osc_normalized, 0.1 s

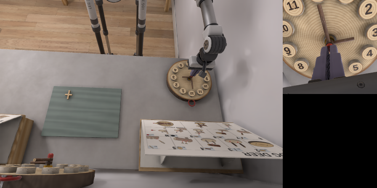R 579 396 868, 0 -1 -100, -7 -100 1, 3. Base. Camera 970 70 1558, -38 7 -92, 5 100 5

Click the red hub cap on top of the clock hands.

[0.000, 0.000, -0.012, 0.000, 0.000, 0.000, 0.88, 0.000, 0.000, 0.000]
